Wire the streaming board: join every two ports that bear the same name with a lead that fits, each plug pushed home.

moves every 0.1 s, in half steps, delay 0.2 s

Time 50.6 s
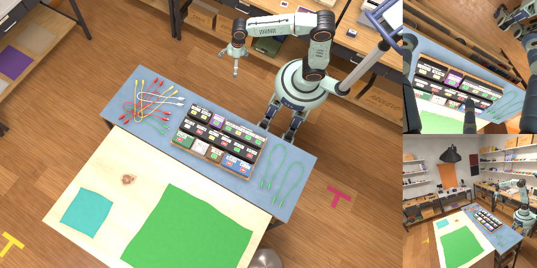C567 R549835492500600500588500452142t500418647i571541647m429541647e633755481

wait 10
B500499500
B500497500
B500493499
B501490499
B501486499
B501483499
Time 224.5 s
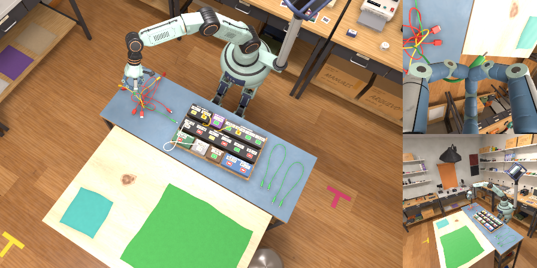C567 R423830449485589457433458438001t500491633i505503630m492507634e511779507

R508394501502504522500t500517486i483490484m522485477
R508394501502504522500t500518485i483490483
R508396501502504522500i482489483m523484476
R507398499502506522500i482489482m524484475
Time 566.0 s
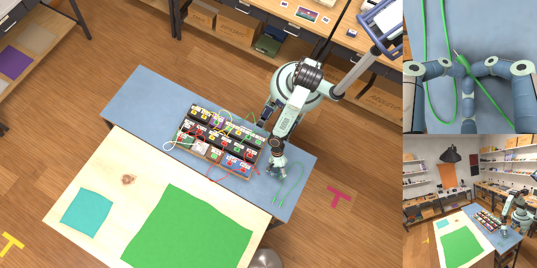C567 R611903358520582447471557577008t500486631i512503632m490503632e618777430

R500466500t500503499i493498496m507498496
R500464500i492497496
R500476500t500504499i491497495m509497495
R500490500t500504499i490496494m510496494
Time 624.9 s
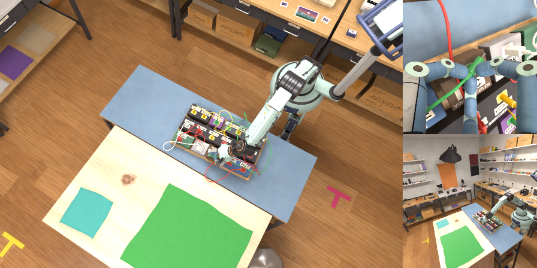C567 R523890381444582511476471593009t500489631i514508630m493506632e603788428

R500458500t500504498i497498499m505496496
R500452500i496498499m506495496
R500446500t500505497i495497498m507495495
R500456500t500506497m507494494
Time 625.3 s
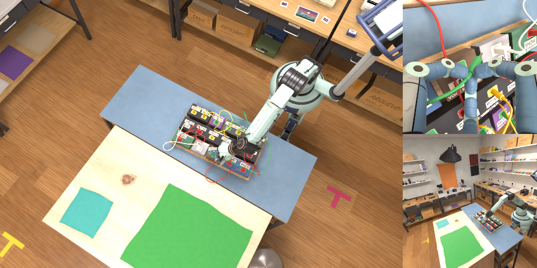C567 R523882381444582511476471593007t500489632i513507630m493506632e604785430

Rt500507496i494496496m508494493
Ri493496496m509493493
R499500498t500508495i492496495m510493492
Ri492495495m511492491
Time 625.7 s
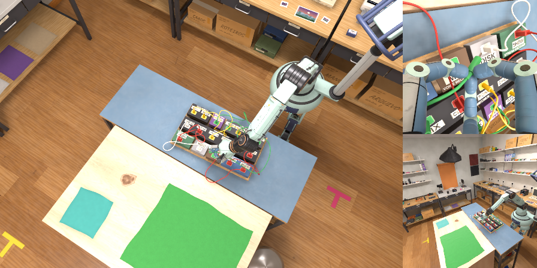C567 R523875381444582511476471593007t500489632i512507630m493506632e606782432

Rt500509494i491495495m512492490
R500496500
R500472500494506499500t500511493i490494494m513491488
R500450500489512496500t500512492m514491487
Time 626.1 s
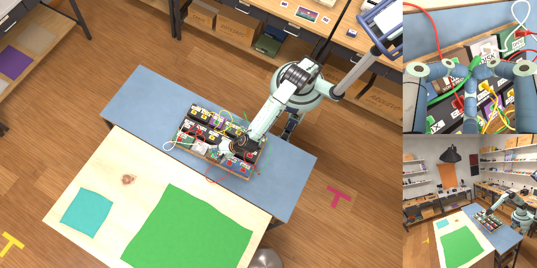C567 R522875381444582511476471593006t500489633i511506629m493505633e606782432

R498446501485518491500i489494493m515490487
R498456501482524486500t500513491i488493492m516490486
R500468500481526482500t500513490i487493491m516489484
R500476500480524480500t500514490i487492491m517489484
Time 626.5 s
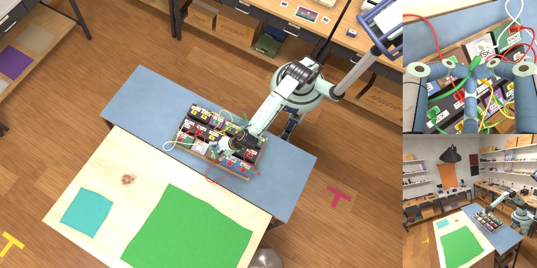C567 R523865381448585509485480597006t500489633i511506629m493506633e607779435

R498484501481522479500t500514489i486492490m518488482
R498488501482522476500
R498492501482522476500t500516488i485491489m519487481
R498496501482520476500
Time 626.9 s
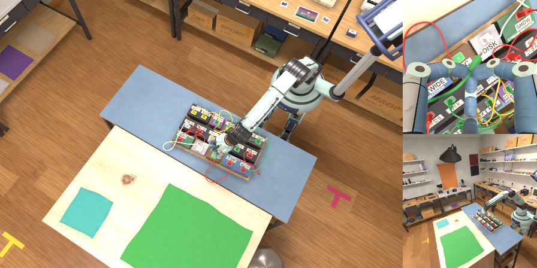C567 R523861381463593504501496600005t500489633i511506629m493506634e605779437

R498500501482518474500t500517487i484491488m520487479
R498504501482518474500t500517486i483490488m521486478
R498506501482516474500
R500508503481514472500t500518485i483490487m522486477
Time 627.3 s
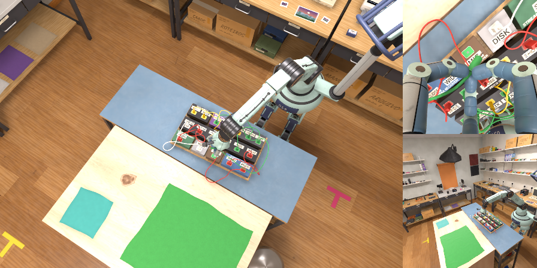C567 R524860381481598495516508598005t500490634i510506629m493506634e600781439

R500512503481514472500
R498516501481514472500t500519484i481489485m524485474
R498520501482514471500t500520483m524485473
R498524504481512469500t500518485i493496499m520482476
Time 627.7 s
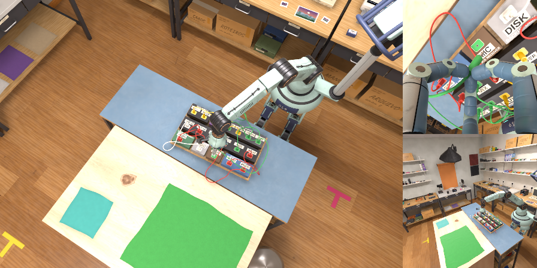C567 R524862381497599484527516595004t500490634i510506629m493506634e594784441

R498528504481512469500t500518486i499500506m514481481
R497534502482512471500t500519485i498500505m514480480
R498544501482512471500t500520483i496499502m515479477
R500550503483510472500t500520483m515478477
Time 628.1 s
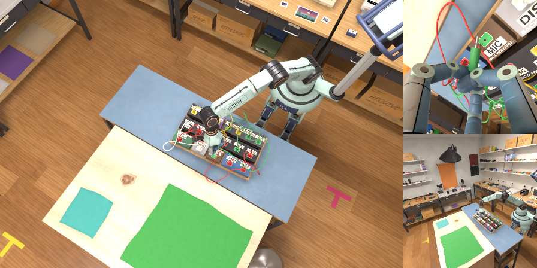C567 R524867381519593469542521588000t500495632i493495617m506509629e586791443

R500548503488506479500t500519485i497500502m513479480
R501540502495504487500i498502504m512479482
R500524500498502494500t500517486m507481485
Rt500516486i500505507
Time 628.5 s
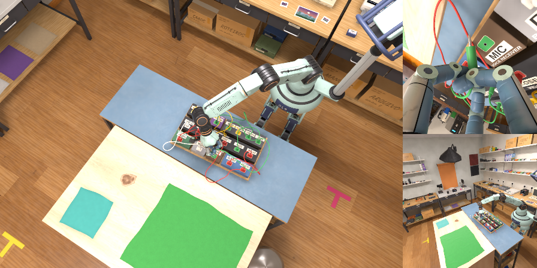C567 R524877381533585459551521583004t500499632i491490615m513508627e579800445

Ri500505507
Rt500515486
Rm503483488
Rt500512488i501506506
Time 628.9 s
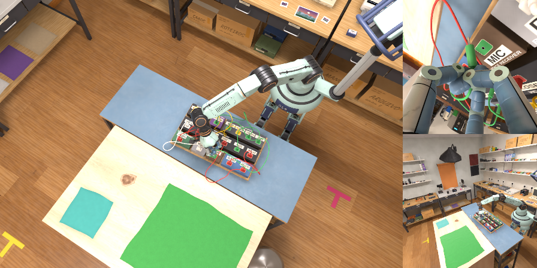C567 R524879381534584458552521583008t500502632i488488614m516506625e577802444

R502498499
R503498500i501506506
hold
hold
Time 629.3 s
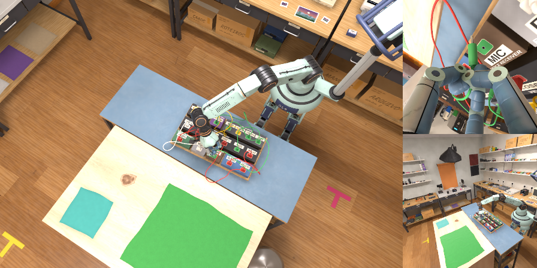C567 R525879381534584458552521583010t500505631i488488614m517505624e577802444

R499492498498500501500
R496456488495498507500
R493416478491496515500
R497402470483498521500
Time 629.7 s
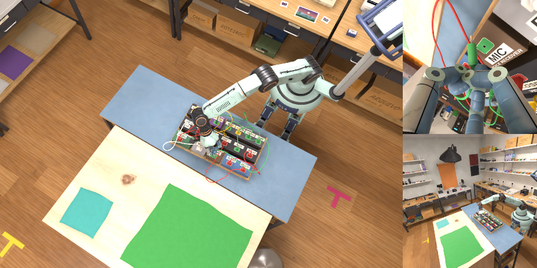C567 R524877381533584457551522583011t500505631i487487614m517505624e578801445

R500412464477500526500
R510438457474500525500
R524462446473498524500
R544478433474496525500
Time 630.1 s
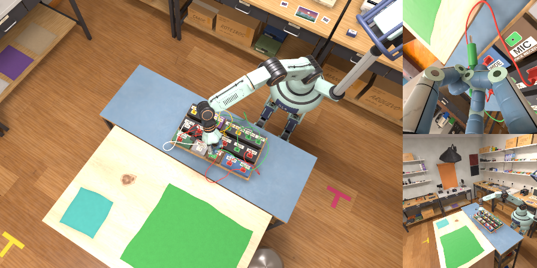C567 R524858373520582446545541579011t500505631i487487614m517505624e585790446

R562484421475494527500t500512487i501505506m503484488
R575488421479494524500t500513485i499504504m505483485
R579490423483496524500t500510489i502506507m501485490
R581494429487496525500t500509490i503507508m500485492
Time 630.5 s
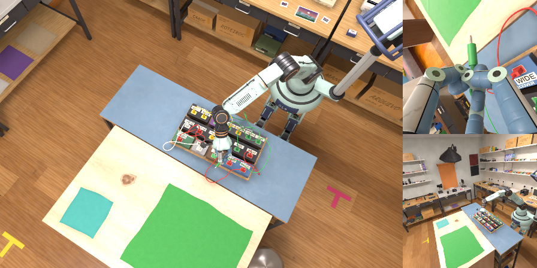C567 R534853357507573432532563571011t500505631i487487614m517505624e595780446

R585496431488496527500t500511488i502506506m502485489
R592498436491498530500t500508491i505508509m499487494
R595502443495498532500t500505494i508510511m495489498
R601514451500498533500
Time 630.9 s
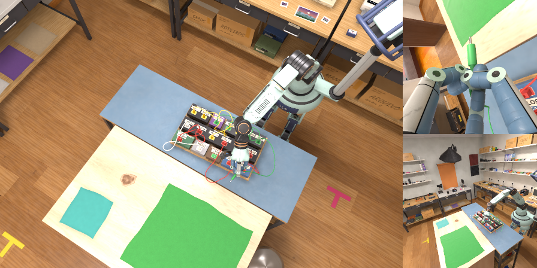C567 R552852342496566425517574565012t500506630i486487614m517504623e608773443

R599524458506498531500
R599534461511498530500
R593540466513496526500i507510512
R567536478512498519500
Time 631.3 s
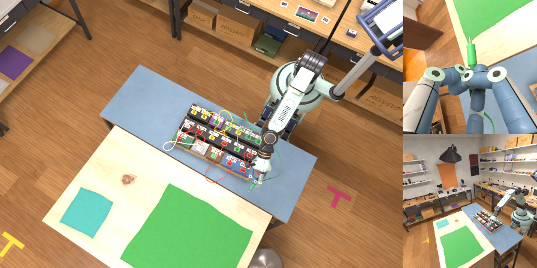C567 R573855331481564426498575566012t500505630i487487614m517504624e620769441

R541524488509498511500
R527516492506498508500
R525516493508498507500
R526518495508498507500
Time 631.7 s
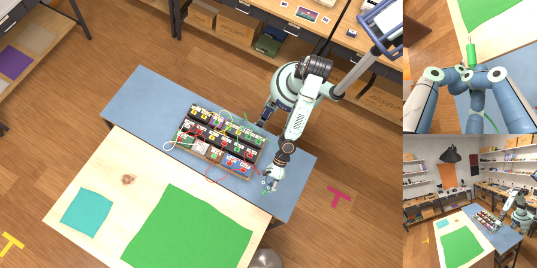C567 R585862327474567430488569571011t500505631i487487614m517505624e626770436

R528518493509498505500
R532522493511500507500
R553540489518498514500
R572562492526496520500
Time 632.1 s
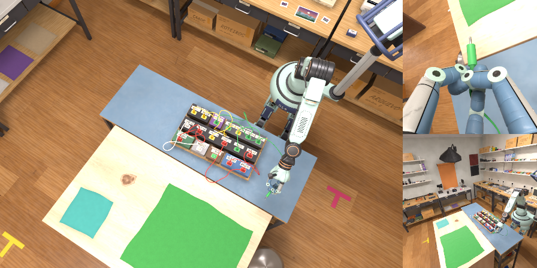C567 R591866326471569434483565575011t500505630i487487614m517505624e628771434

R578576500528494519500
R573582509528494516500
R557590514526494510500
R541592516522494506500
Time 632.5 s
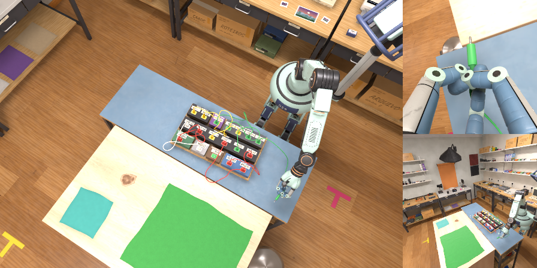C567 R606880325464576446473547584011t500505631i487487614m517505624e634776426

R523574513516496500500
R511550507509498498500
R504524502t500506493i506509511m497487496
Ri507510511m496488497
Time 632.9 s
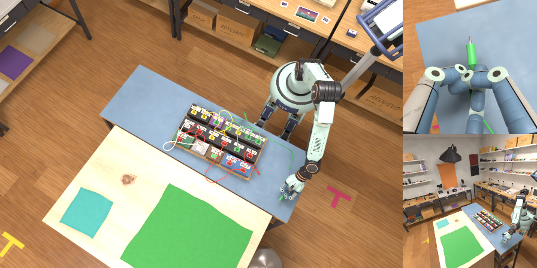C567 R613897328463582456469534589011t500505631i487487614m517505624e638784417

hold
hold
R498498501t500505494i509507512m497492498
R498496501501502502500t500496497i516511514m491496501
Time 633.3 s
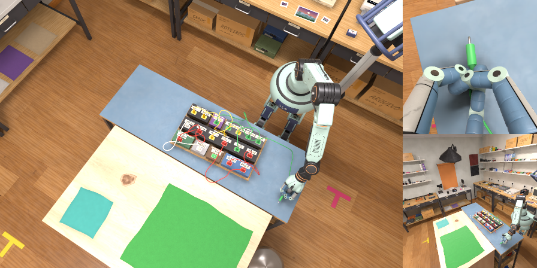C567 R613899328463582456469533589011t500505631i487487614m517505624e638786415

R500494500t500482501i525517517m477504506
R502496499500500500500t500475503i528520518m468509509
R500498500t500478502i532521517m470508506
Rt500487499i529521513m474504502
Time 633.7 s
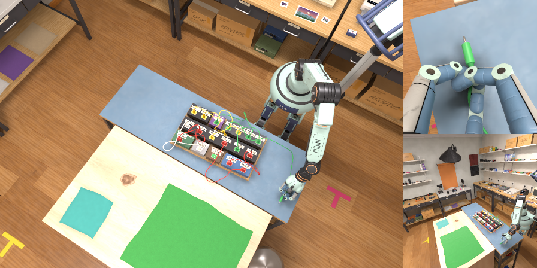C567 R613898328462582457469533589001t500494632i497491619m505509629e638785415

Rt500495500i511511505m488500501
Rt500499500i500504501m497498501
Ri496499499
Rm503499500
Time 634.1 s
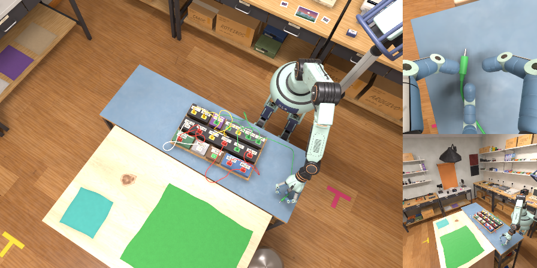C567 R613898328463582457469533589035t500476633i524513634m477512632e638785416

hold
hold
Ri499500500
R500498500t500503500i497498500m503499500
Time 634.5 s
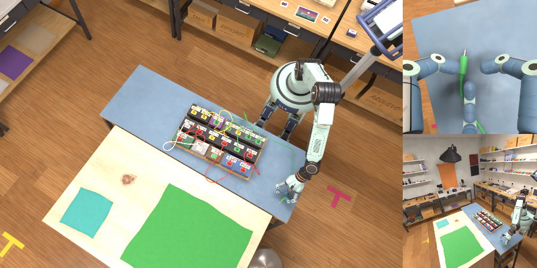C567 R613898328463582457469533589030t500477633i520511633m480511633e638785416

R501488502501494502500t500505497i493496496m508496496
R504480505502486506500t500503500i498499500m502499500
R504480505503476510500t500506497i491495495m508495495
R504484502505468513500t500498501i501501501m499500501
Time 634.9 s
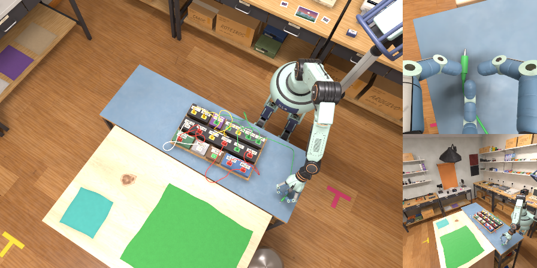C567 R613896329463582456466532588021t500480631i516509631m485509631e638784416

R501484502507466515500t500498501i502501502m497501502
R502486503507464515500
R504486505509452521500
R504484505511440527500
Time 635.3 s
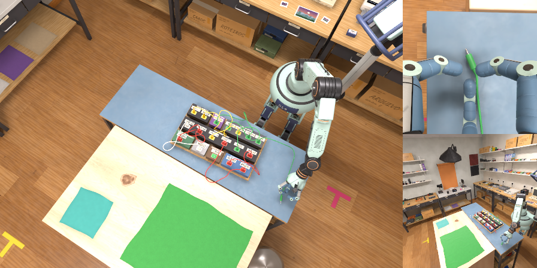C567 R614893329465580451444524579021t500480632i516509632m484509632e638781419

R502486503510446525500
R503490500508460519500
R503494500507466515500
R501494502507466515500
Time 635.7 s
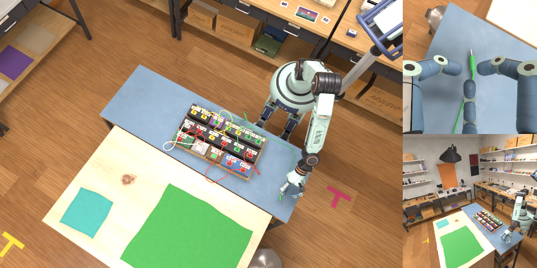C567 R615889330471578444415506552023t500480632i517509633m483510633e637778423

R501494502505466516500
R501494502506464518500
R503492500509452524500
R503490500511442530500
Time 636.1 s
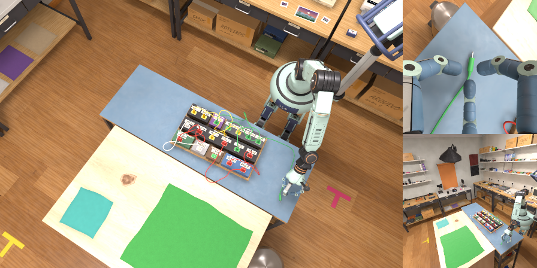C567 R616888330476577441405493529023t500480632i517509633m483510633e636776425

R501492502509448528500
R501494502507460522500
R503496500506468518500
R502496499506468518500
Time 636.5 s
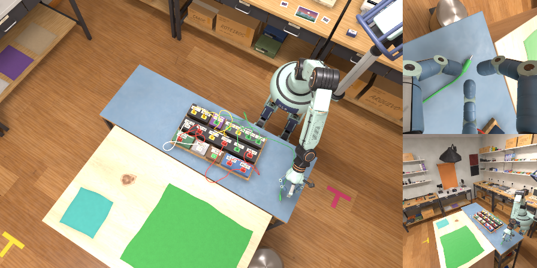C567 R617886330483577439404472491023t500480632i517509633m483510633e634775427

R502496499506466518500
R500496500505468516500
R501498502504474512500
R500498500503482510500
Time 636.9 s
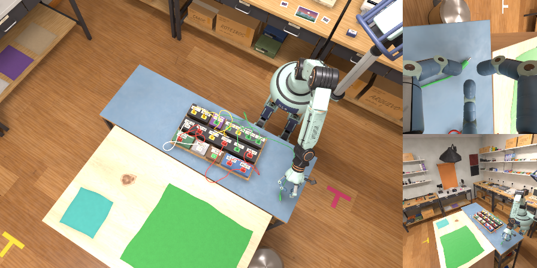C567 R617886330488578439414460467023t500480632i517509633m483510633e633774427

R500498500502486509500
R500500500502486509500
R501500502502484509500
R502500499503484508500
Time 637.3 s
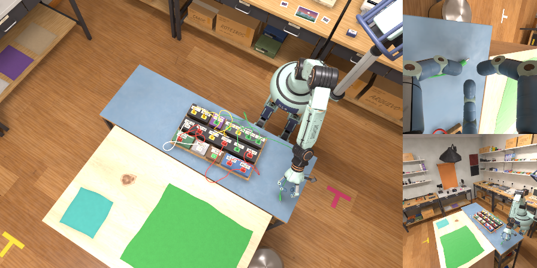C567 R617885330490578439423455455023t500480632i517509633m483510633e633774428

R502498499503486508500
R500498500502486509500
R500498500503484510500
R502498499505476513500
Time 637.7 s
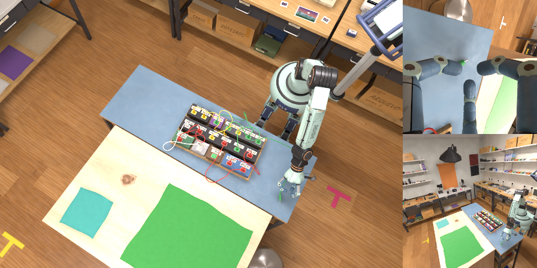C567 R618885330492579439432451446023t500480632i517509633m483510633e632774428

R502498499506470518500
R501498502508468519500
R501498502508468519500
R502498499506468521500
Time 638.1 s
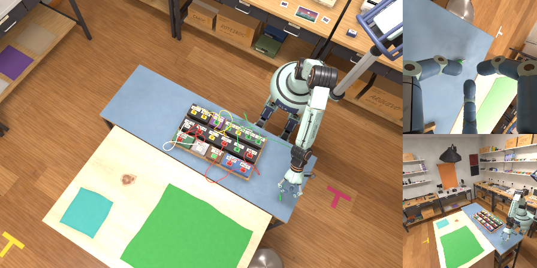C567 R618885330494580440449446433023t500480632i517509633m483510633e632774428

R502498499507464522500
R503498500508452529500
R502498499509446534500
R502498499509454528500
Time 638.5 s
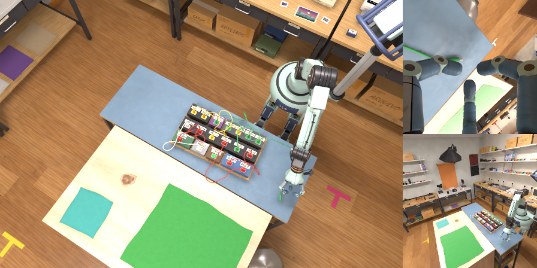C567 R618884330496582444479444420023t500480632i517509633m483510633e632774428

R502500499507462522500
R503500500506468521500
R502498499506468521500
R502498499508468519500
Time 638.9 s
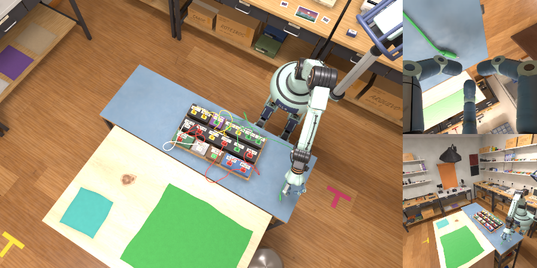C567 R619884330497585447518449416023t500480632i517509633m483510633e632775428

R502500499507466522500
R503502500511454530500
R504500499513446536500
R503500498512454531500
